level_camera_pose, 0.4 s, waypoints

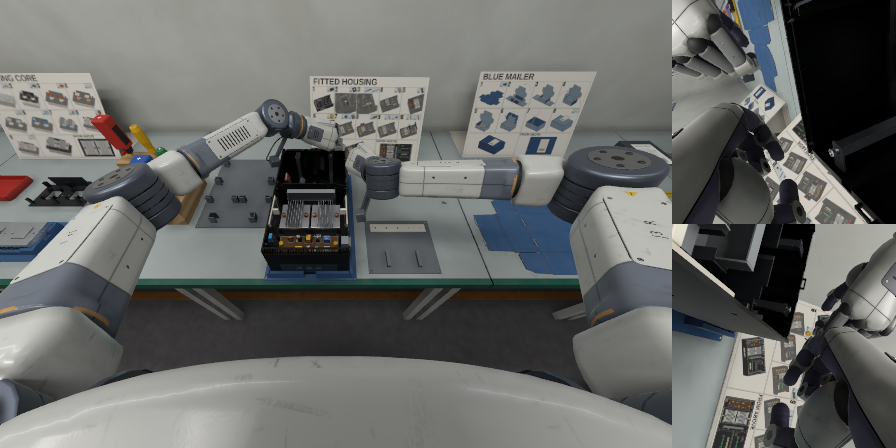R 97 448 525, 47 59 66, -81 0 59, 9, tips 17 30 107, 18 64 108, 6 44 74, -10 40 66, -21 39 60. L -13 431 629, 28 55 79, -91 -12 41, 10, tips 18 -29 106, 17 -65 108, 6 -43 74, -10 -41 66, -22 -39 59. Base. Head 0 54. Camera 611, 0 81 58, 100 0 0
R524612381547559566419500559009t500500500i500500500m500500500r500500500l500500500 L497608407528555579409488541010t500500500i500500500m500500500r500500500l500500500 B500500500 E500500

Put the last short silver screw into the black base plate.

R525612381547559565419500559009 L497606407528555579409488540011t500500501i500500499 B500499500 E498496
